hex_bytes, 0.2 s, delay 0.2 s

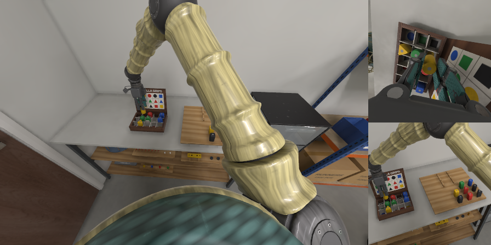R -294 531 677, -1 100 -8, 7 8 99, 31. Base. Head -24 46. Camera 660, 0 72 70, 100 0 0

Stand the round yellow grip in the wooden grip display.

8018118F9800800800D08800800800800800
